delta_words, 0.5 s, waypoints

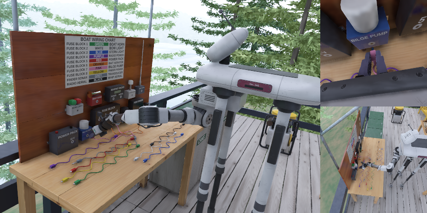R -357 676 1401, -61 71 36, 51 0 86, 13. Base. Camera 732, 3 30 95, 99 -11 0

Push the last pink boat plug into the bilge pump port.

R left 12 down 2 away 8 tipaway 0 close 13 B500500500
